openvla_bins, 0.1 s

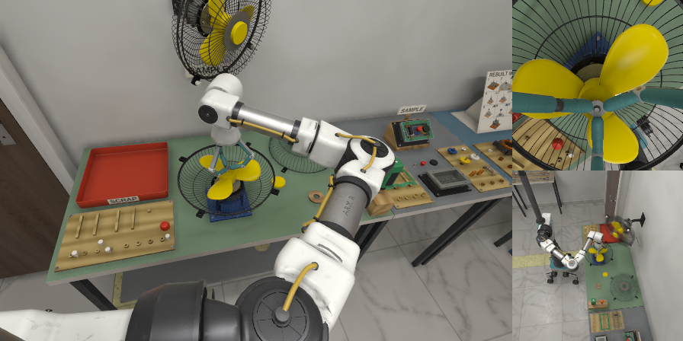R -94 8 875, -5 69 72, 50 64 -58, 15, tips 0 -13 167, 12 7 168, -12 7 167. Base. Camera 1601, 6 -69 -72

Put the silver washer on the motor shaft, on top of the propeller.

128 129 129 128 128 128 0 128 128 128 128 128 128 128 128 128 128 128 128
